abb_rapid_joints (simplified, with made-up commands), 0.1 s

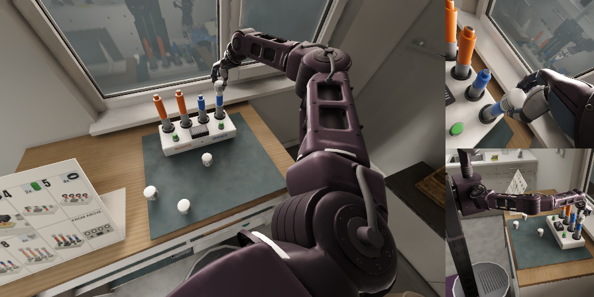R joints 105 58 -110 62 104 -50 -3, 627 -414 237, 0 4 -100, 100 7 0, 33, tips 13 15 104, 21 61 105, 5 60 105, -9 36 47, -18 35 43. Torso joints 658. Base. Head -37 51. Camera 131 -56 593, 49 -37 -79, -60 -80 0
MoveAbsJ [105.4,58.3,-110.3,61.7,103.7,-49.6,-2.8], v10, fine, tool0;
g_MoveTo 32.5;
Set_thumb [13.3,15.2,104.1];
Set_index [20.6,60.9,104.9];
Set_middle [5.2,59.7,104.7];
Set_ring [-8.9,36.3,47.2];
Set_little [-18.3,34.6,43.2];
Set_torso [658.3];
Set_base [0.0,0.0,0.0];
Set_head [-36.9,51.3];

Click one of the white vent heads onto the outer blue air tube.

MoveAbsJ [105.4,58.0,-110.3,61.3,103.8,-50.0,-3.0], v20, fine, tool0;
g_MoveTo 19.8;
Set_thumb [13.3,14.2,104.1];
Set_index [20.6,61.9,104.9];
Set_middle [5.2,60.7,104.7];
Set_ring [-9.1,36.6,47.1];
Set_little [-17.7,33.9,43.8];
Set_base [0.1,0.0,0.0];
